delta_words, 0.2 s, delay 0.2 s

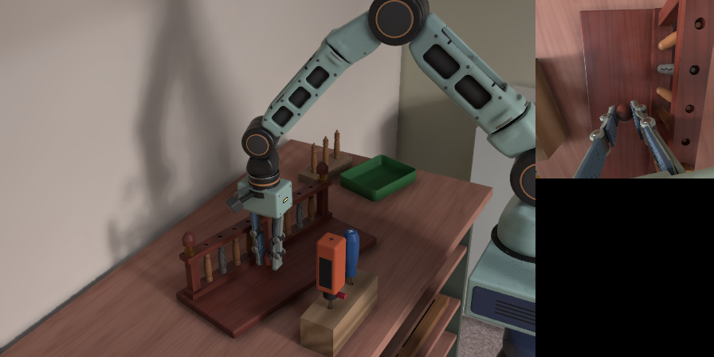R -32 869 1237, 1 100 0, -85 1 52, 26. Base. Camera 938, -2 48 88, 100 4 0

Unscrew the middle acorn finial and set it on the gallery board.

R right 1 down 21 tipaway 0 open 13 B500500500
